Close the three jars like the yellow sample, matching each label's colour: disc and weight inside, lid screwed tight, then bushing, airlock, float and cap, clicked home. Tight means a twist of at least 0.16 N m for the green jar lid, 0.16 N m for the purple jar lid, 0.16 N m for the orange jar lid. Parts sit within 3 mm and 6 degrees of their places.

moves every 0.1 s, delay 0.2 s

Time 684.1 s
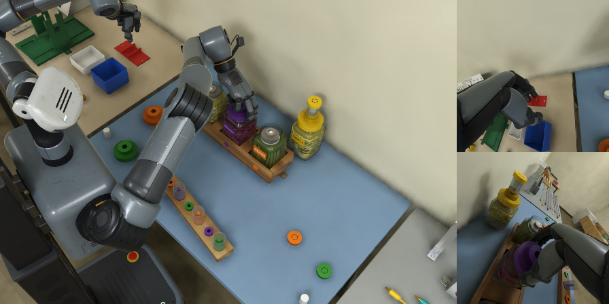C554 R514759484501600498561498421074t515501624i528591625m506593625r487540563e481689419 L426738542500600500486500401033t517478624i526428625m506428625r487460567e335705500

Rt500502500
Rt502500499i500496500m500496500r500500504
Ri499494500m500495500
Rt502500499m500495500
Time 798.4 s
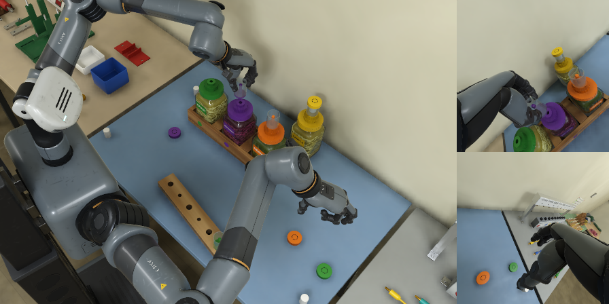C554 R560738383500600499599500485085t517496624i528597625m506598624r487540566e490701308 L513734483500600500420500440026t516474623i525433625m506430625r487458557e410681505

L501506499
L501508499501500500500
L500509500
L500509500
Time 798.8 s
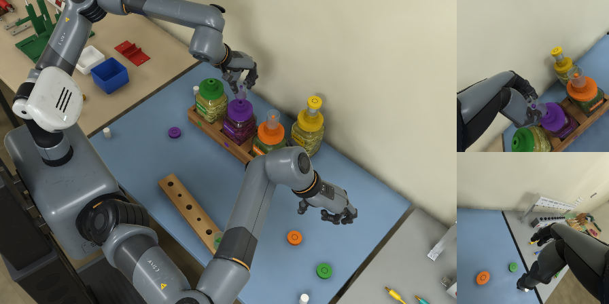C554 R560738383500600499599500485085t517496624i528597625m506598624r487540566e490701308 L513736482501600501420501440026t516474623i525433625m506430625r487458557e411682505

L500507500
L499505500t507457479m500524489r500499500
Le499498499
hold
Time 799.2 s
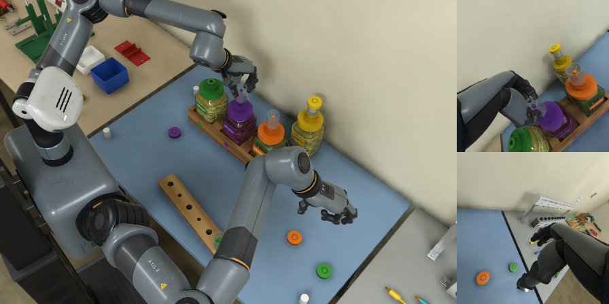C554 R560738383500600499599500485085t517496624i528597625m506598624r487540566e490701308 L513740482501600502420501441026t516474623i525433625m506430625r487458557e411682505

hold
hold
L500505500
L500511500
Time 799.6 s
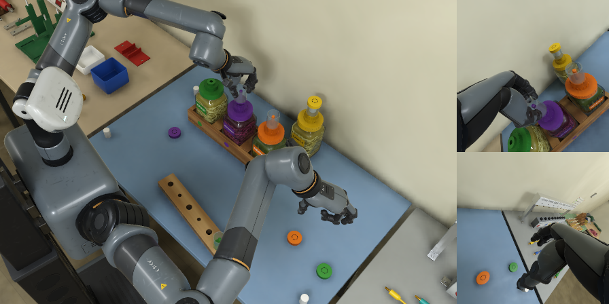C554 R560738383500600499599500485085t517496624i528597625m506598624r487540566e490701308 L513740482501600502420502440026t517474623i525433625m506430625r486457557e411682505

L500516500
L500517500
L500520500
L500525501t506457479m500522490
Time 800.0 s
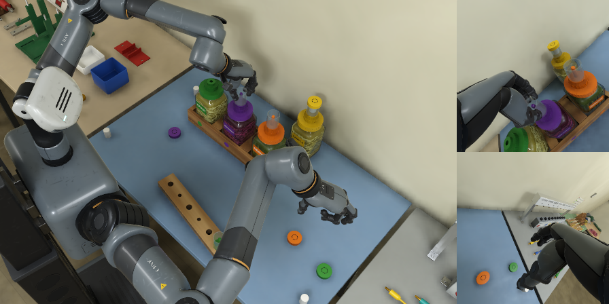C554 R560738383500600500599500485085t517496624i528597625m506598624r487540566e490701308 L513743482502600502420502441025t517474623i525433625m506430624r486457557e412683505

L500525502
L500521501
L499512502
L499505502
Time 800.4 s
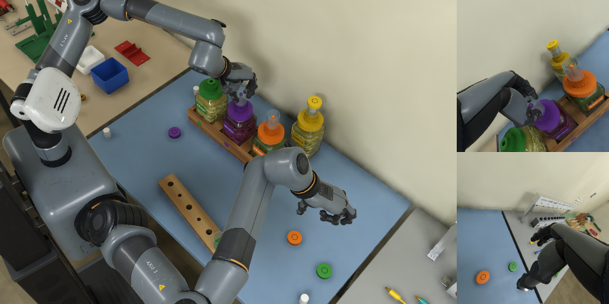C554 R560738383500600500599500485085t517496624i528597625m506598624r487540566e490701308 L513745482503600502420504441024t517473623i525434624m506429623r486457557e412684506

L500501502499500502500
L499498501
L499494501
L499492501t504467486i499517494m500518494
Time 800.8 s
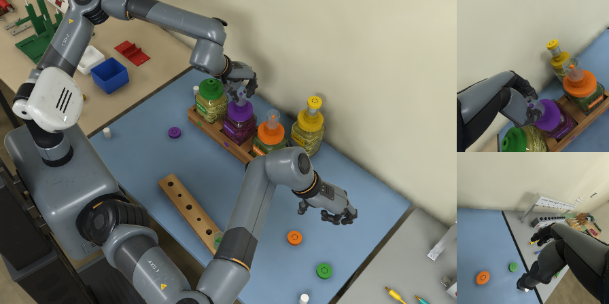C554 R561738383500600500599500485085t517496624i528597625m506598624r487540566e490701308 L513745482501600501420502441025t517473623i525434624m506429624r486457557e412684505

L499492500t501488497i500506498m500506498
L499496500t500501500i500499500m500500499
Lt500501500i500499500m500499500
Lt500501500i500498500m500499500
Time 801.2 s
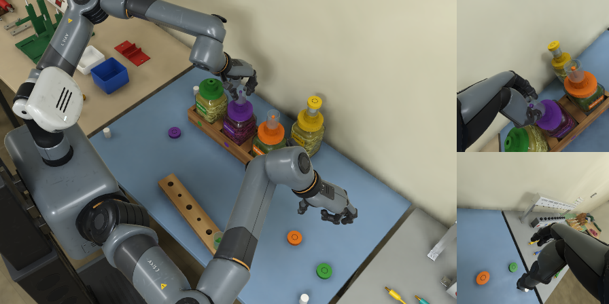C554 R560738383500600499599500485085t517496624i528597625m506598624r487540566e490701308 L513742482501600501420501440026t517474623i525433624m506429624r486457557e412683505

Lt500501500i500498500m500498500
Lt500506500i501495500m500495500r500501501
Lt501509500i501493500m500491500r500501505
Lt500506500m500494500r500503506
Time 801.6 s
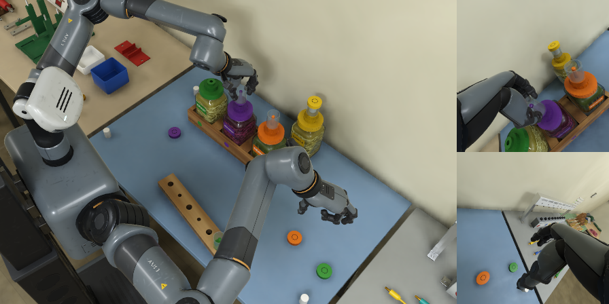C554 R561738383500600499599500485085t517496624i528597625m506598624r487540566e490701308 L513742482501600501420501440032t516477623i526431624m506426624r486457557e411683505

Lt500495500i500503500m500503500r500502508
L500500500500499500500t500493500m500504500r500501506
Lm500504500
Lt500496500i500505500m500504500
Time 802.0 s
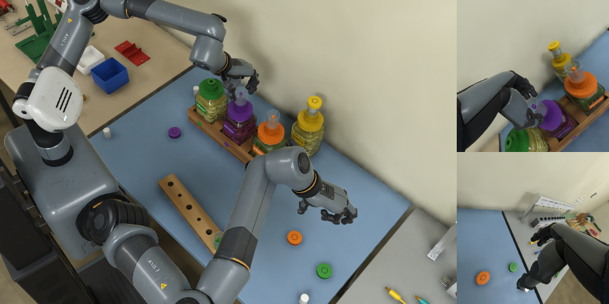C554 R560738383500600499599500485085t517496624i528597625m506598624r487540566e490701308 L513742482501600501420501440039t517480624i526427625m506422624r487460565e411683505

Lt500497500
Lt499500500i500499500m500504500
Lt500502500i500499500m500504501
Lm500504501
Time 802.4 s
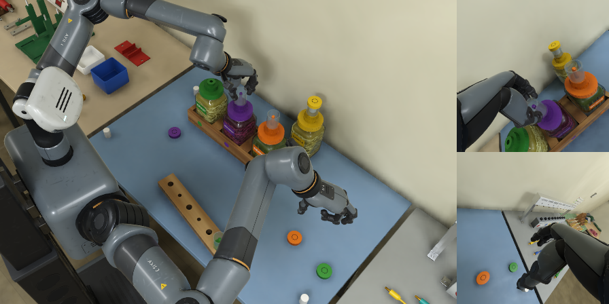C554 R560738383500600499599500485085t517496624i528597625m506598624r487540566e490701308 L513742482501600501420501440030t517476624i525431625m506427624r487460567e412683505

Lt501490498i500505499m500502499r500500499
L500498500t503473492i499514497m500510496r500500497
L500496500t505459483i498521493m500518492
L499494500t504467487i499517494m500517493r500500497
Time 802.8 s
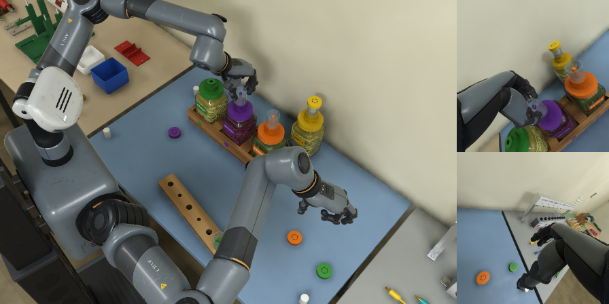C554 R560738383500600499599500485085t517496624i528597625m506598624r487540566e490701308 L513742482501600501420501440028t517475623i525432624m506429625r487460566e412683505

L499493500t503472490i499515495m500515494r500500497
L500493500r500500497
L500495500r500500497
L500497500
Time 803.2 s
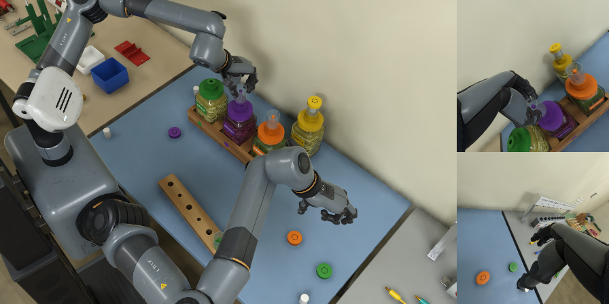C554 R560738383500600499599500485085t517496624i528597625m506598624r487540566e490701308 L513739482501600501420501440026t516473623i525433624m506429624r487460562e411682505

Lr500499497
hold
hold
L500501500r500499498
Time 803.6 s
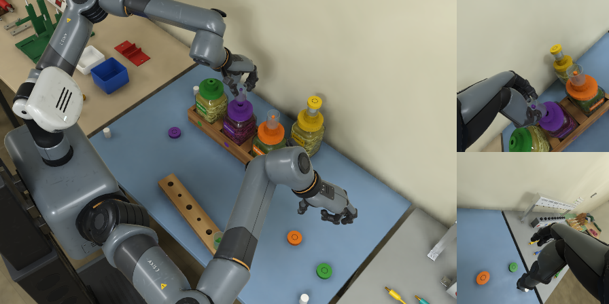C554 R560738383500600499599500485085t517496624i528597625m506598624r487540566e490701308 L513738482501600501420501440026t516473623i525433624m506429624r487459558e411682505

L500502500499501501500
L500503500
L500504500499500500500
L500504500
L500504500
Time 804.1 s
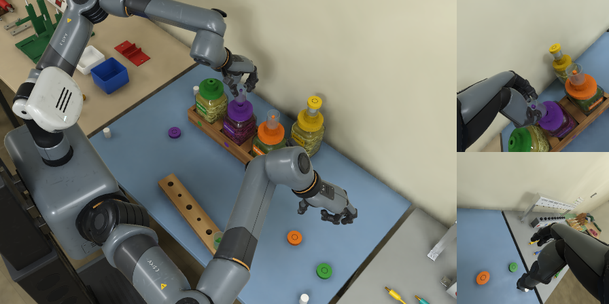C554 R560738383500600499599500485085t517496624i528597625m506598624r487540566e490701308 L513739482500600500420500440026t516473623i525433624m506429624r487458556e411683505

L500504500
L499503500e500497498
hold
hold
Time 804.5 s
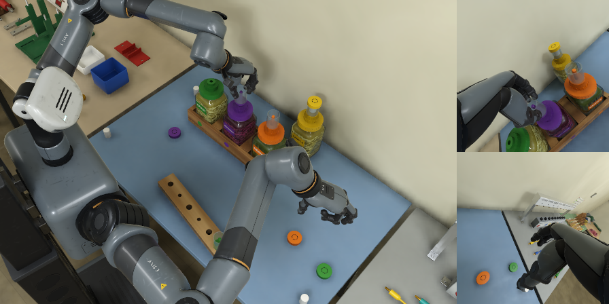C554 R560738383500600499599500485085t517496624i528597625m506598624r487540566e490701308 L513741482500600500420500440026t516473623i525433624m506429624r487458556e412683505

L500500500
hold
L500502500
L500509500
L500517500
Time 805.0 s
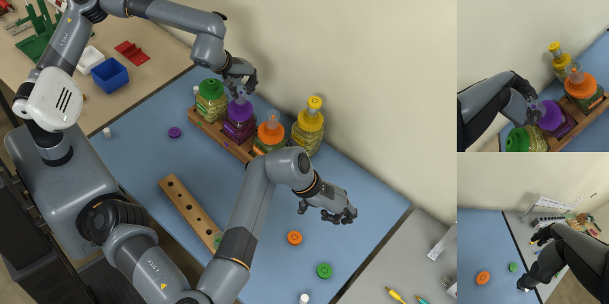C554 R560738383500600499599500485085t517496624i528597625m506598624r487540566e490701308 L513741482500600500420500440026t516473623i525433624m506429624r487458556e411682505

L499520500t505469488i499516495m500515495r500499500
L499524501t505464484i499517494m500516494
L500523501t506461482i498519494m500518494
L500520502t506459481i498520493m500519493
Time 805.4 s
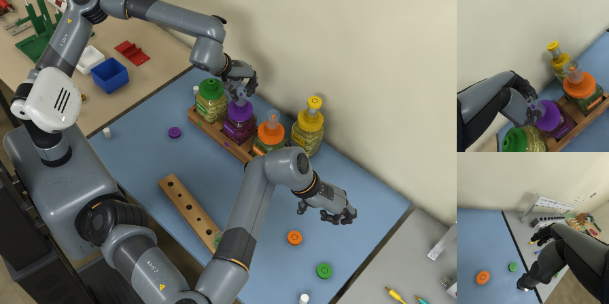C554 R560738383500600500599500485085t517496624i528597625m506598624r487540566e490701308 L513744482502600500420502440025t516473623i525434624m506429623r486458556e412683505

L499510503t506461481
L499504504
L499500503
L499497503
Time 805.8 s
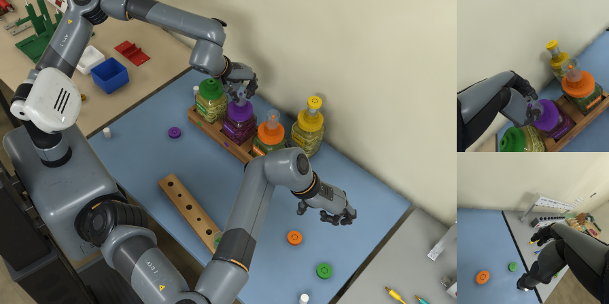C554 R560738383500600500599500485085t517496624i528597625m506598624r487540566e490701308 L513745481501600500420501440023t516471622i525435623m506428623r486457556e412684505

hold
R499499501
hold
R500500500 Lt505467486i499516495m500518494
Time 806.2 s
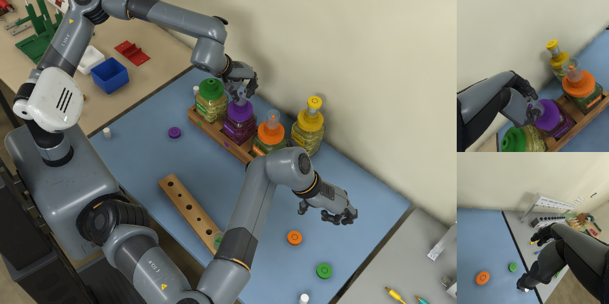C554 R560738383500600500599500485085t517496624i528597625m506598624r487540566e490701308 L513744482500600500420500440023t516471622i525435624m506427624r486457556e412684505

Lt504473490i499512496m500515495
hold
Lt502479493i499510497m500512496
Lt501492498i500503499m500504499
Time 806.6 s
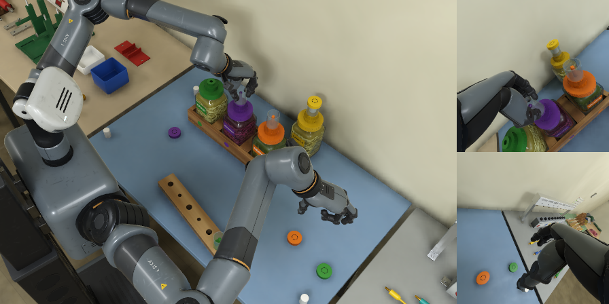C554 R561738383500600500599500485085t517496624i528597625m506598624r487540566e490701308 L513744482500600500420500440024t517471622i525435624m506427624r486457556e412683505

Lt500500499i500499500m500499500
L500500500t500501500i500499500
R500500500 Lt500501500i500499500m500498500
Lt500501500i500498500m500498500
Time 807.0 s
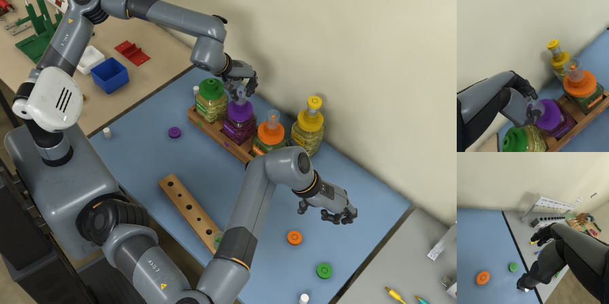C554 R560738383500600499599500485085t517496624i528597625m506598624r487540566e490701308 L513744482500600500420500440026t517473622i525433624m506426624r486457556e412683505

Lt500506500i501494500m500494500r500501502
Lt500510500i501492500r500501505
Lt500507501i501494501m500498500r500501505
L500496501m500502500r500501505
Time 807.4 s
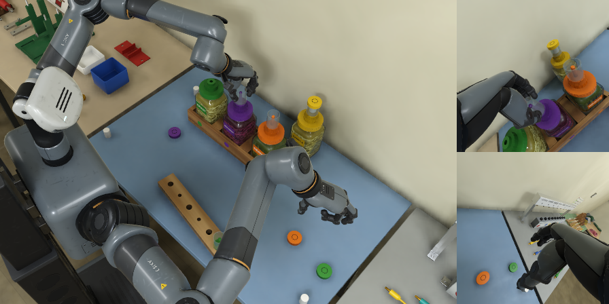C554 R561738383500600499599500485085t517496624i528597625m506598624r487540566e490701308 L513744482500600500420500440033t516476623i526430624m506423624r486457557e412683505

L500492502m500504500r500501505
L499489502m500504500r500501504
L499489502r500501503
L500492501
